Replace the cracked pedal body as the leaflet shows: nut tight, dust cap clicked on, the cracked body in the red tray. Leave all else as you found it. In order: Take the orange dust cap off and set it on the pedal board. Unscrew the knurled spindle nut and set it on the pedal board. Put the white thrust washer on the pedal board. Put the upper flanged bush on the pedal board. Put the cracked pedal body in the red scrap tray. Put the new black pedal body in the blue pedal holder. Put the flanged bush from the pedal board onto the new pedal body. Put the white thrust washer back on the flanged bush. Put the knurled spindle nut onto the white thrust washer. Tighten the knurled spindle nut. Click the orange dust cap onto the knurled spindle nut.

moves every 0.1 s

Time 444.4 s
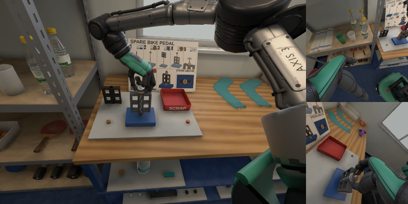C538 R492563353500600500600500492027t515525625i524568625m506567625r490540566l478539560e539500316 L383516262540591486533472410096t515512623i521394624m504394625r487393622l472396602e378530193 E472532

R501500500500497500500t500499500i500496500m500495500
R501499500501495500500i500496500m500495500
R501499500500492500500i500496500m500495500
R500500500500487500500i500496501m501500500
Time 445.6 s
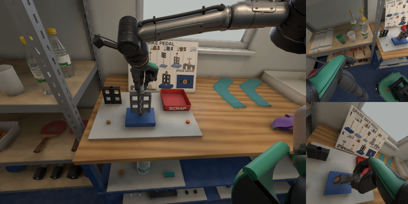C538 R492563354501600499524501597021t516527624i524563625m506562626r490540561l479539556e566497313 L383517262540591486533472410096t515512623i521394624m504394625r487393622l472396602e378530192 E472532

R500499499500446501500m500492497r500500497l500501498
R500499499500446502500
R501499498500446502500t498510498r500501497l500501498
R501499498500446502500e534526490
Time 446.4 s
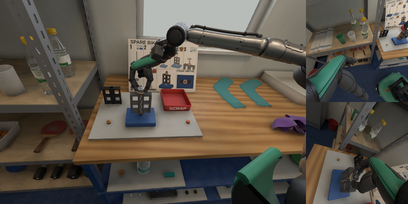C538 R492563354500600501405500532020t515528624i524564625m506563627r490541557l478542551e591517309 L383517262540591486533472410096t515512623i521394624m504394625r487393622l472396602e379530192 E472532

R503499500499450501500m500489495r499501499
R502498499499447500500
R503498499499446500500
R503498500498445501500
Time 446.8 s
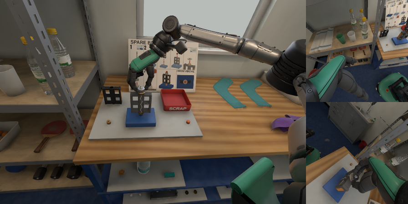C538 R492563354500600502409501459020t515529624i524564625m506564627r490542556l478542551e582521316 L383517263540591486533472410096t515512623i521394624m504394625r487393622l472396602e379530192 E472532

R503498500498445500500e452501519
R503499500499446500500
R503499500499446500500e447498512
R503499500499446499500e444495509
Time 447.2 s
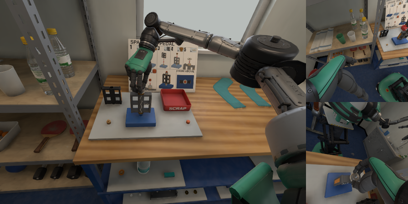C538 R492563354499600501455500411020t514529624i524564625m506564627r490542556l478542551e563521323 L383517262540591486533472410096t515512623i521394624m504394625r487393622l472396602e379530193 E472532

R503498500499459499500
hold
hold
R503498501500499498500
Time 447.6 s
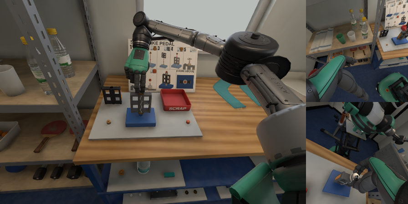C538 R492563354499600500489500401020t513528624i524563625m506564626r490542556l478542551e552521324 L383517263540591486533472410096t515512623i521394624m504394625r487393622l472396602e379530193 E472532

hold
hold
hold
hold
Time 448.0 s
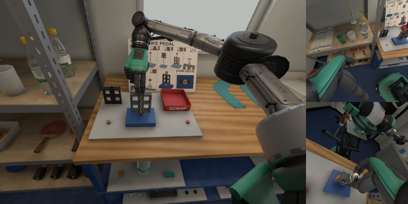C538 R492563354500600500491500400020t513528624i524563625m506564626r490542556l478542551e552520324 L383517263540591486533472410096t515512623i521394624m504394625r487393622l472396602e379530193 E472532

R502499500499502500500t502506499i500496500m500492497r500501500
R500499499499506500500t500502500i500499500m500498499r500501500
R501498499499515499500t500499500i500501500m500501500r500499500
R501498500499527499500i500502499m500502500r500499500e523499498
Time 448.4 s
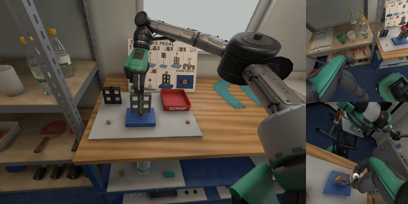C538 R492563353500600500477500403023t513526625i524564625m506565627r490542556l478542551e554521324 L383517263540591486533472410096t515512623i521394624m504394625r487393622l472396602e379530192 E472532

R501499500500540500500t500498500i500502500m500502500
R501500500500551500500t500498500i500503500m500502500e551499490
R501499499499556500500t501496500i499505500m500506499r500500502l500499501
R501499499499557500500t502498500m500505499r500500504l500499503e553497481
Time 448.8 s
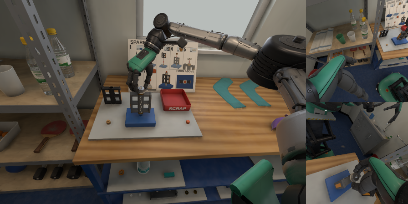C538 R492563354501600500419501441031t513523625i524569625m506570626r490541557l478541551e571520320 L383517263540591486533472410096t515512623i521394624m504394625r487393622l472396602e378530193 E472532

R501499499499558500500i500502500m500502499r500499503l501498504 Le500504502
R500499499500557500500r500499506l500500504
R500501499499555500500l500499502
R499500500500552501500r500500504l500500502e521492484
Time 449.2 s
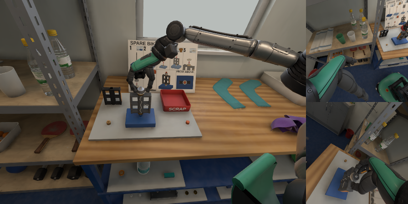C538 R492564354501600500401501516032t514523624i524570625m506570625r490540564l478540556e588520312 L383517263540591486533472410096t515512623i521394624m504394625r487393622l472396602e378532193 E472532

R500500500500550501500t501501500r500500502
R500500499500549500500r500500502l501500502
R500500500500551499500
R499500500500553499500l500500502
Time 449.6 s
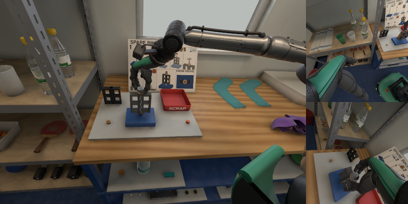C538 R492563354500600499436500577031t515524625i524570625m506570625r490540566l479540558e590515309 L383517263540591486533472410096t515512623i521394624m504394625r487393622l472396602e378531194 E472532

R499500501500555499500e474475508
R500500501500556498500l500500501
R501500501500557498500e452473512
R500500501500557498500
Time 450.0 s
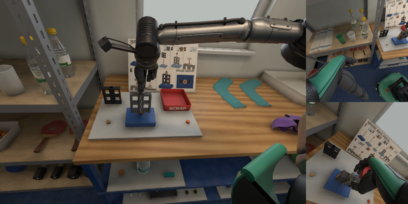C538 R492563354499600499499501600031t515524625i524570625m506570625r490540566l478540559e577505313 L383517262539591486533472410096t515512623i521394624m504394625r487393622l472396602e378531194 E472532

R500500500500558498500e445482510
R500500500500558498500
R500500499500558497500e447494506
R500500499499557498500
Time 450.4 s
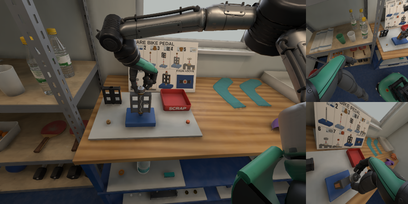C538 R492563354499600500572501570031t515524625i524570625m506570625r490540566l478540559e556500316 L383517262539591486533472410096t515512623i521394624m504394625r487393622l472396602e378531194 E472532

R500500498499557498500e456502502
R500500498499557498500e460502499
R500499498499549498500e468501497 Le501498498
R500499499499528499500
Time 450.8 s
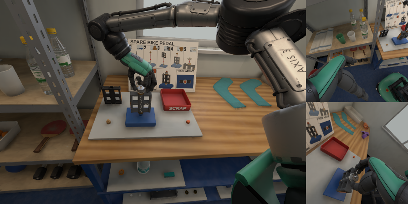C538 R492563353500600500600500494031t515524625i524570625m506570625r490540566l478540559e541501316 L383517262539591486533472410096t515512623i521394624m504394625r487393622l472396602e378531194 E472532

hold
hold
hold
R500500500500499500500t500505500i500496500m500495500
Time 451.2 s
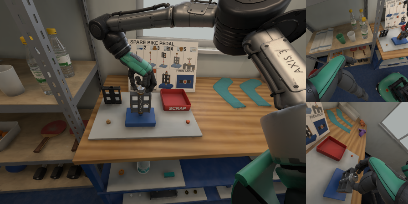C538 R492563353500600500600500492031t515524625i524569625m506570625r490540566l478540559e539501317 L383517262539591486533472410096t515512623i521394624m504394625r487393622l472396602e378531193 E472532

R499500500500498500500
R500500500500496500500t500501500i500496500m500495500
R501499500500495500500t500499500i500496500m500495500
R501499500500492501500i500496500m500495500
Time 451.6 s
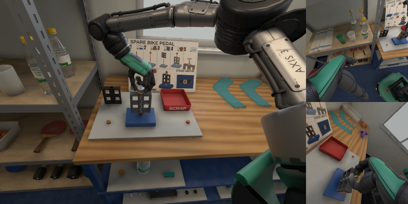C538 R492563353500600500600500497024t515525625i524564625m506563626r490540566l478540559e540501316 L383517262540591486533472410096t515512623i521394624m504394625r487393622l472396602e378531193 E472532

R500500500500487501500i500496500m500495500
R500500500501475500500t500503499i499500500m500499499e513492497
R500500501501464500500t500508498i499499499m500498498r500500499
R500500501500455500500t500513497i499496499m500496498r500500497l501500498e528489495
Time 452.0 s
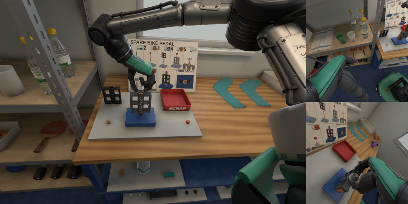C538 R492563354500600500593500536022t515526624i523564625m506562625r490540565l478540559e545498316 L383517262540591486533472410096t515512623i521394624m504394625r487393622l472396602e378531193 E472532

R500499501500449501500t500513497i499494498m500495498
R501499501500446501500r500500497l501500497e542494494
R501499500500446501500r500500497
R500500500500446501500l500500498
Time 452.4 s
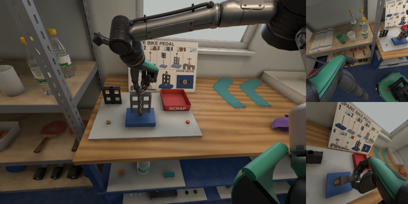C538 R492563354500600500542500591020t515527624i523563625m506562625r490540561l479540556e561496314 L383517263540591486533472410096t515512623i521394624m504394625r487393622l472396602e378531193 E472532

R500500500500446501500r500500497l500500498e555523496
R500499499500446501500
R500499499500446501500r500501497l500501498
R500499499500446501500
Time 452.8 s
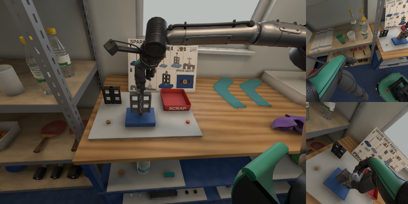C538 R492563354501600500467500594020t515527624i523564625m506562625r490541558l479540553e582506311 L383517262540591486533472410096t515512623i521394624m504394625r487393622l472396602e378531193 E472532

R500499498500447501500r500501498l500501498e532523490
R500499498500448501500
R500499499500449501500
R501499499499450502500t500509498i499493498m500493497r500501499l500501499
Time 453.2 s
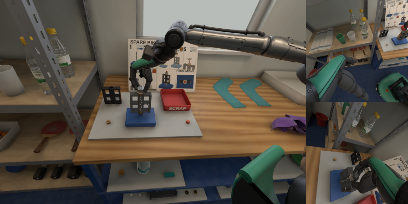C538 R492563354501600501416500555020t515528624i523564625m506563625r490541557l478541552e591515309 L383517262540591486533472410096t515512623i521394624m504394625r487393622l472396602e378531193 E472532

R501499499499450501500
R501499499499448501500
R501498498499446501500i499492498r499501499
R501498498498445501500
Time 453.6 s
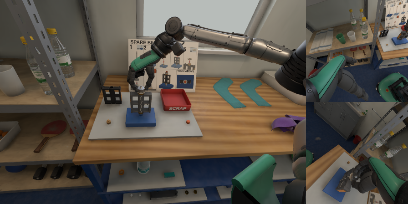C538 R492563354500600502403500475020t515528624i524564625m507563625r490542556l478542551e585519314 L383517262540591486533472410096t515512623i521394624m504394625r487393622l472396602e379531193 E472532

R501498498498445500500
R501498498499445500500e452502519
R501499498499445500500
R501499499500446500500e445498513
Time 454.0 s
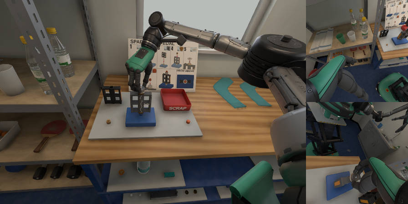C538 R492563353499600500448500414020t514528624i524563625m507563625r490543556l478542551e567521321 L383517262540591486533472410096t515512623i521394624m504394625r487393622l472396602e379531193 E472532

R501499499500447500500t503509497m499492497e446494508
R501498499500461500500
R501498499500482499500
R501498499500496499500t501510498i500495498m500495498
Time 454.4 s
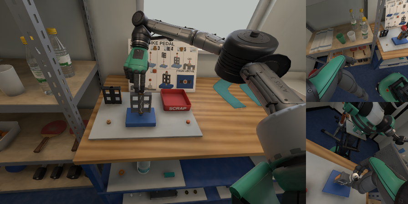C538 R492563353500600500490500400020t515527624i523563625m506562625r490543556l478542551e552520323 L383517262540591486533472410096t515512623i521394624m504394625r487393622l472396602e379531193 E472532

Rt501511498
R501499499500500500500
Ri499495499m500494498
hold
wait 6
